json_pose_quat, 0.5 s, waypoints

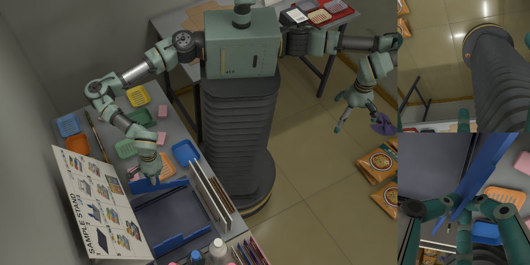R 453 -359 185, 5 -3 -100, -98 -20 -4, 2, tips 0 -12 146, 5 5 146, -6 5 146. L 344 359 378, 0 0 -100, 72 -70 -1, 142, tips 0 82 147, 71 -41 147, -71 -41 147. Base. Camera 1125 -155 1419, -58 -2 -82, 3 100 -4
{"right": {"position": [0.453, -0.359, 0.185], "rotation": [0.003, -0.773, 0.634, -0.028], "gripper": 0.002, "thumb": [0.000, -0.012, 0.146], "index": [0.005, 0.005, 0.146], "middle": [-0.006, 0.005, 0.146]}, "left": {"position": [0.344, 0.359, 0.378], "rotation": [0.003, -0.921, -0.390, 0.001], "gripper": 0.142, "thumb": [0.000, 0.082, 0.147], "index": [0.071, -0.041, 0.147], "middle": [-0.071, -0.041, 0.147]}, "base": [0.000, 0.000, 0.000]}

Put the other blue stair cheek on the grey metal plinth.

{"right": {"position": [0.454, -0.370, 0.138], "rotation": [0.005, -0.844, 0.535, -0.034], "gripper": 0.000, "thumb": [0.000, 0.000, 0.139], "index": [-0.010, -0.005, 0.135], "middle": [0.009, -0.005, 0.135]}}
